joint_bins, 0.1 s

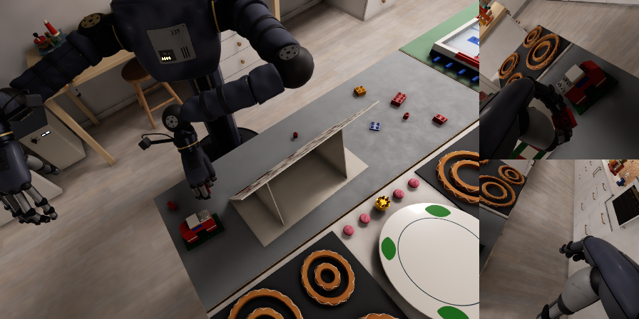R joints 84 44 -53 93 -112 91 -154, 610 -226 335, 0 0 -100, 97 25 0, 96, tips 15 -12 123, 21 106 124, 4 106 125, -13 107 122, -28 104 102. L joints 92 23 -103 110 51 -88 108, 526 51 117, 1 0 -100, -96 -28 -1, 26, tips 15 -26 124, 24 -67 125, 6 -67 125, -10 -42 56, -22 -42 51. Torso joints 673. Base. Camera 893 267 796, -55 -12 -83, 4 98 -17

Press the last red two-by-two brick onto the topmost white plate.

128 128 128 129 128 128 128 255 128 128 128 128 128 128 128 128 128 128 128 128 128 128 128 128 124 130 113 131 129 123 30 128 128 128 128 128 128 128 128 128 128 128 128 128 128 128 129 128 128 128
